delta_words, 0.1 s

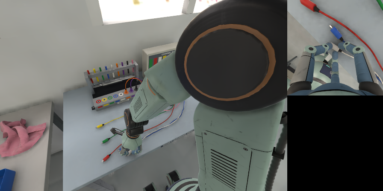R -69 610 198, -16 98 -15, 71 22 67, 19, tips 0 -16 146, 15 9 147, -16 9 146. Base. Camera 631, 0 73 69, 100 0 0

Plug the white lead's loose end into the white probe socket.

R left 3 down 6 near 4 tipnear 1 tipleft 1 open 2t500498501i501500500m500500500
